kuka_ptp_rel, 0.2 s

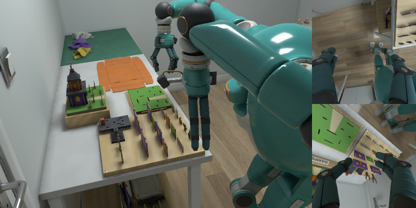R joints 84 97 -45 123 -65 81 89, 402 -258 192, 7 27 -96, -79 60 12, 55, tips 0 -37 146, 12 35 147, -12 35 147. L joints 91 101 -34 127 -57 107 -32, 329 308 272, 0 0 -100, 0 -100 0, 126, tips 0 75 145, 12 -74 147, -12 -74 147. Torso joints 426. Base. Camera 392 857 631, 4 -88 -48, -100 -1 -7

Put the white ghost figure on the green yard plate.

R: PTP_REL {A1 6.85, A2 -5.02, A3 -7.56, A4 1.53, A5 -1.92, A6 0.30, A7 -5.13}
R: GRIP(55.1)
L: PTP_REL {A1 -0.27, A2 -0.14, A3 -0.20, A4 0.03, A5 -0.23, A6 -0.18, A7 -0.04}
SET_torso({t1 1.2})
